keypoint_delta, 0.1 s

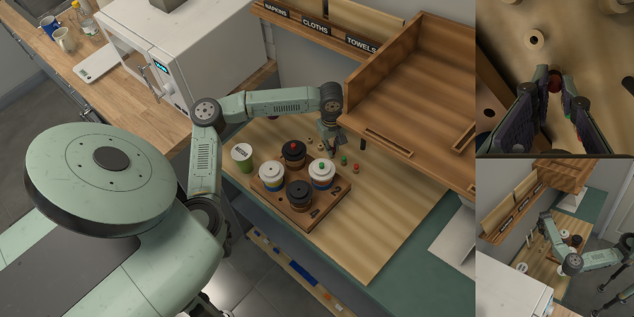R 99 1070 778, 0 100 0, 95 0 30, 15. Base. Camera 1128, -17 79 58, 98 21 0

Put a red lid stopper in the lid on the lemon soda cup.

R496475496505501503493501498
